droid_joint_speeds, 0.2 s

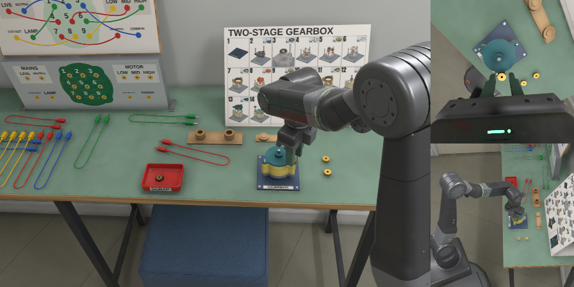R joints -9 29 89 0 61 154, 525 12 96, 0 1 -100, 57 -82 0, 30. Torso joints 405. Base. Camera -88 352 861, 68 -15 -71, -29 -95 -8

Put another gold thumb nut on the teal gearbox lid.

[0.01, -0.05, -0.06, 0.00, 0.12, -1.24, 0.73, 0.000, 0.000, 0.000, 0.00]
